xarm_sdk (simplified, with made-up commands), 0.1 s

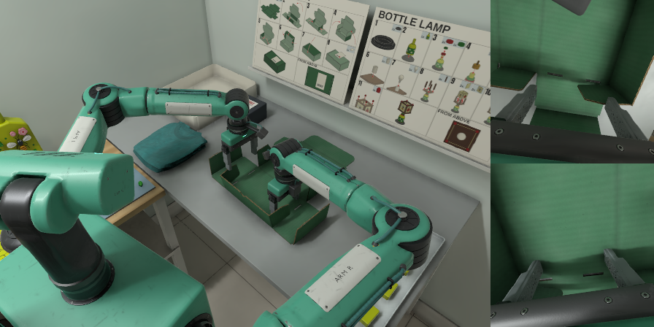R 605 -42 15, 0 0 -100, 98 -20 0, 90. L 647 148 88, 0 0 -100, -97 25 0, 99. Base. Camera -18 -377 837, 58 45 -67, 57 -82 -5
right.set_servo_cartesian([605.4, -42.1, 14.7, 179.9, 0.0, 78.4])
right.set_gripper_position(694)
left.set_servo_cartesian([646.6, 148.1, 88.1, -179.9, -0.2, -104.2])
left.set_gripper_position(767)
base.move(0.0, 0.0, 0.0)

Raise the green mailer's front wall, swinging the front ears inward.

right.set_servo_cartesian([604.1, -42.5, -2.9, 180.0, 0.3, 78.4])
right.set_gripper_position(696)
left.set_servo_cartesian([651.6, 146.9, 76.2, -178.9, -0.3, -104.2])
left.set_gripper_position(769)
base.move(-0.1, -0.1, 0.0)
